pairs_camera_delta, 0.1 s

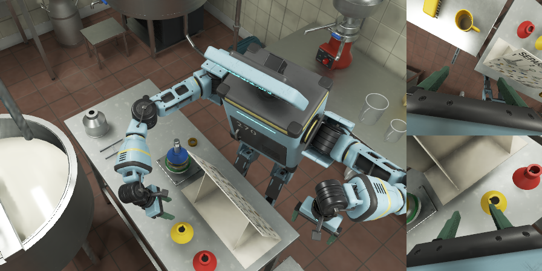R -131 281 1430, 56 41 72, 21 77 -60, 66. L 335 287 1141, -1 61 79, -79 -49 36, 110. Base. Camera 1411, 1 -61 -79

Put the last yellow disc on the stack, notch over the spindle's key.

R: position x=+32 y=+35 z=-19 rotation rx=+0.1 ry=+0.0 rz=-0.1 | L: position x=+0 y=+0 z=+0 | base forward=+0 left=+0 turn_left=+0.0
